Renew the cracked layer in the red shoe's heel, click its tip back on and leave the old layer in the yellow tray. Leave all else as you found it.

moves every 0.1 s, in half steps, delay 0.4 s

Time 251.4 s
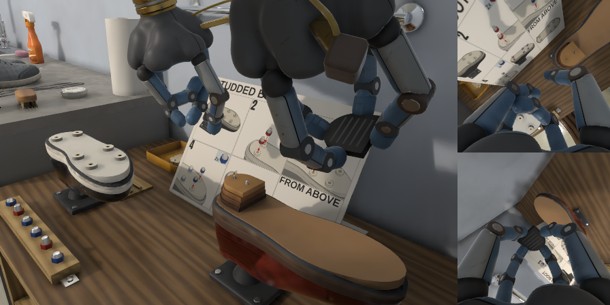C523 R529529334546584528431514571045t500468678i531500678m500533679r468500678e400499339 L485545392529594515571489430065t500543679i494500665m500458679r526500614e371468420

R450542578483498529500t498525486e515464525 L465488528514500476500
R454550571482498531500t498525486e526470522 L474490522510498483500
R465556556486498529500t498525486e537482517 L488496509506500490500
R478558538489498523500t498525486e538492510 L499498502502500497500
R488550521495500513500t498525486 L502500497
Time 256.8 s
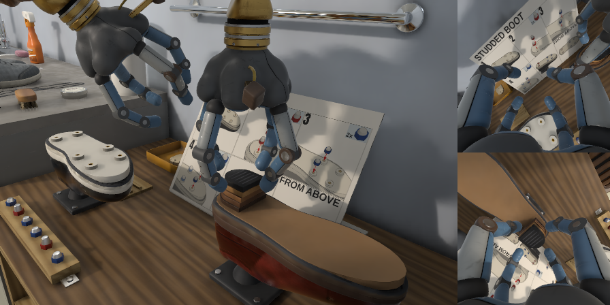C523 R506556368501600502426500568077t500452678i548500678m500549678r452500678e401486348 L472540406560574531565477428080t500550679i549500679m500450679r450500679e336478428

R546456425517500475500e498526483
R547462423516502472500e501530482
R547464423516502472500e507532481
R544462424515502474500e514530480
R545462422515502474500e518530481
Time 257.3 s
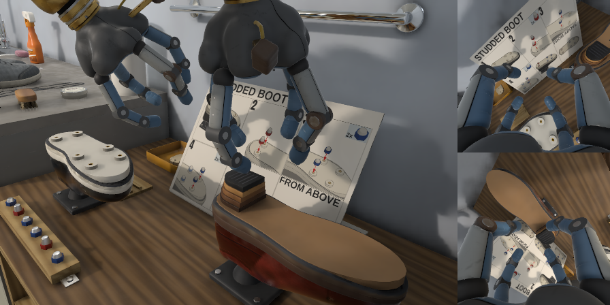C523 R514541356520597513427506569077t500452678i548500679m500549679r452500678e397489346 L472540406560574531565477428080t500550679i549500679m500450679r450500679e336478428

R544466428515502474500e520530482
R539472437513502478500e522528483
R527478453510502483500
R517486471506500490500
R506494485503500495500
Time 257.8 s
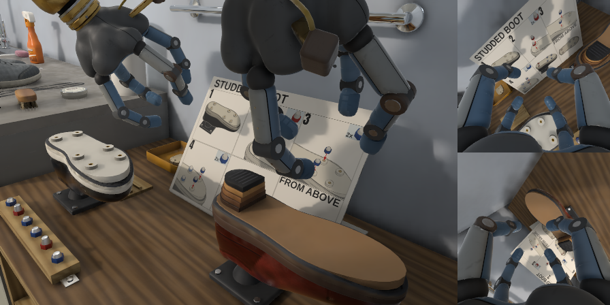C523 R529529334546584528431514571077t500452678i548500679m500549679r452500678e400499339 L472540406560574531565477428080t500550679i549500679m500450679r450500679e336478428

R501498494
hold
hold
hold
hold
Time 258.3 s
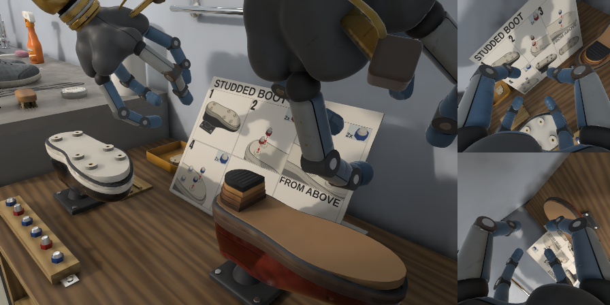C523 R534525325555577533433517572078t500452678i548500679m500549679r452500678e403502337 L472540406560574531565477428080t500550679i549500679m500450679r450500679e336478428

R498500499
hold
hold
hold
hold
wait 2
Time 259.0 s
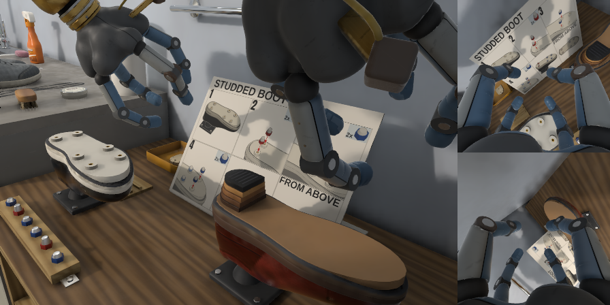C523 R534525325555577533433517573078t500452678i548500679m500549679r452500678e403502337 L472540406560574531565477428080t500550679i549500679m500450679r450500679e337478428

hold
hold
hold
hold
hold
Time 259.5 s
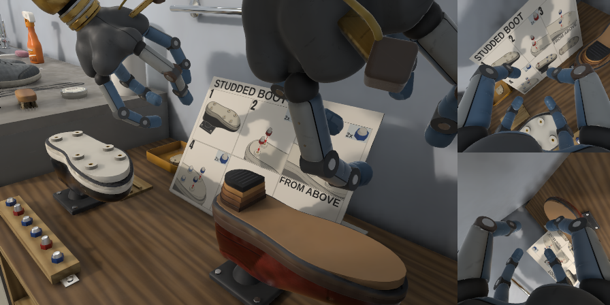C523 R534525325555577533433517573078t500452678i548500679m500549679r452500678e403502337 L472540406560574531565477428080t500550679i549500679m500450679r450500679e337478428

hold
hold
hold
hold
hold
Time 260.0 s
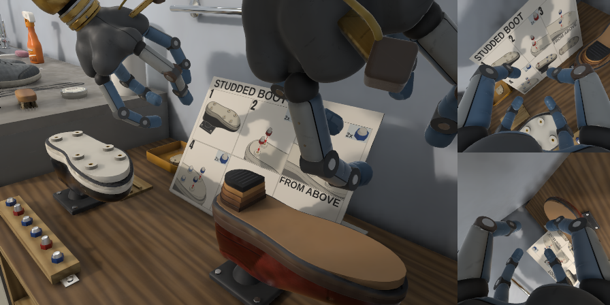C523 R534525325555577533433517573078t500452678i548500679m500549679r452500678e403502337 L472540406560574531565477428080t500550679i549500679m500450679r450500679e337478428

done
